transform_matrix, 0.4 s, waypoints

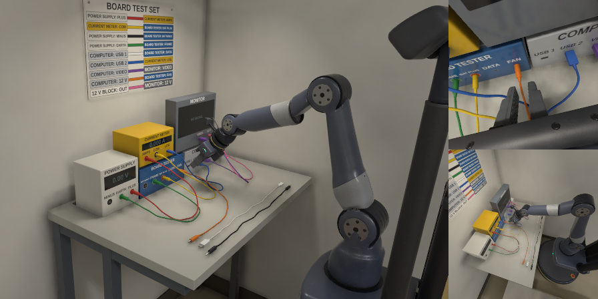R 655 -33 84, 65 3 -76, 4 -100 0, 17. Base. Camera -85 1008 569, 49 -81 -32, -85 -53 6
matrix: 0.757 0.041 0.652 0.655 0.032 -0.999 0.026 -0.033 0.653 0.002 -0.757 0.084; gripper: 0.017
base: 0.000 0.000 0.000

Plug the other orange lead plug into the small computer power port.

matrix: 0.699 0.376 0.609 0.571 0.284 -0.927 0.247 -0.004 0.657 0.001 -0.754 0.160
